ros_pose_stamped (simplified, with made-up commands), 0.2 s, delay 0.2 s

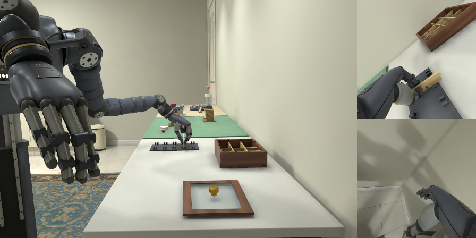R 603 -96 243, 0 0 -100, 100 0 0, 96, tips 15 -12 123, 21 106 124, 4 106 125, -13 107 122, -28 104 102. L 10 752 35, 5 4 -100, -73 -68 -6, 0, tips 15 -40 124, 23 -54 125, 6 -54 125, -10 -40 62, -21 -40 55. Base. Camera 983 -268 354, -69 70 -15, 72 70 -3
right_pose: {position: {x: 0.6026, y: -0.0963, z: 0.2432}, orientation: {x: 0.708, y: 0.707, z: 0.001, w: 0.000}}
right_gripper: {position: 0.0960}
right_thumb: {thumb_x: 0.0149, thumb_y: -0.0120, thumb_z: 0.1231}
right_index: {index_x: 0.0211, index_y: 0.1056, index_z: 0.1242}
right_middle: {middle_x: 0.0039, middle_y: 0.1063, middle_z: 0.1253}
right_ring: {ring_x: -0.0125, ring_y: 0.1067, ring_z: 0.1216}
right_little: {little_x: -0.0282, little_y: 0.1044, little_z: 0.1022}
left_pose: {position: {x: 0.0096, y: 0.7518, z: 0.0349}, orientation: {x: -0.917, y: 0.397, z: -0.015, w: 0.028}}
left_gripper: {position: 0.0000}
left_thumb: {thumb_x: 0.0151, thumb_y: -0.0400, thumb_z: 0.1236}
left_index: {index_x: 0.0235, index_y: -0.0542, index_z: 0.1250}
left_middle: {middle_x: 0.0061, middle_y: -0.0540, middle_z: 0.1249}
left_ring: {ring_x: -0.0098, ring_y: -0.0403, ring_z: 0.0616}
left_little: {little_x: -0.0209, little_y: -0.0401, little_z: 0.0554}
base: {forward: 0.0000, left: 0.0000, turn_left: 0.000}

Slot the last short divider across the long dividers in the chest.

right_pose: {position: {x: 0.6026, y: -0.0964, z: 0.2432}, orientation: {x: 0.708, y: 0.707, z: 0.001, w: 0.000}}
left_pose: {position: {x: 0.0146, y: 0.7521, z: 0.0997}, orientation: {x: -0.922, y: 0.385, z: -0.014, w: 0.028}}
left_gripper: {position: 0.0004}
left_thumb: {thumb_x: 0.0171, thumb_y: -0.0554, thumb_z: 0.1171}
left_index: {index_x: 0.0222, index_y: -0.0463, index_z: 0.1220}
left_middle: {middle_x: 0.0055, middle_y: -0.0462, middle_z: 0.1211}
left_ring: {ring_x: -0.0098, ring_y: -0.0411, ring_z: 0.0572}
left_little: {little_x: -0.0212, little_y: -0.0409, little_z: 0.0523}
